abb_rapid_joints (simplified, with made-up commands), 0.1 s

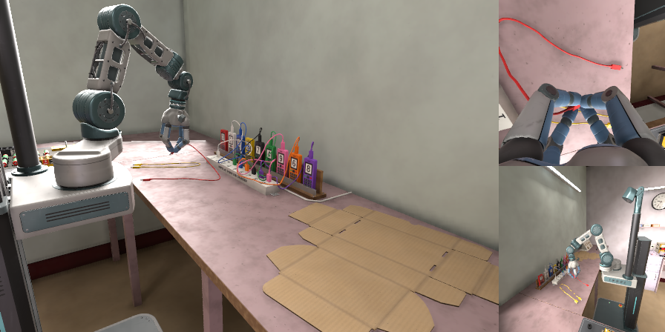R joints -62 44 13 121 -8 54 -101, 403 262 100, -17 3 -99, -55 83 12, 3, tips 0 -13 152, 7 0 151, 0 9 152, -23 0 158. Torso joints 574. Base. Camera -42 -921 416, 54 79 -30, 83 -56 1
MoveAbsJ [-61.6,44.0,13.5,120.8,-7.9,54.1,-100.6], v10, fine, tool0;
g_MoveTo 2.8;
Set_thumb [0.0,-12.9,151.8];
Set_index [6.9,0.0,151.0];
Set_middle [0.0,8.9,152.4];
Set_ring [-23.1,0.0,157.8];
Set_torso [573.7];
Set_base [0.0,0.0,0.0];

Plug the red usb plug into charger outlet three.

MoveAbsJ [-59.3,44.9,18.7,119.4,-17.0,58.1,-94.2], v300, fine, tool0;
g_MoveTo 0.0;
Set_thumb [0.0,12.9,133.6];
Set_index [-28.8,0.0,116.2];
Set_middle [0.0,-28.9,115.5];
Set_ring [28.2,0.0,111.7];
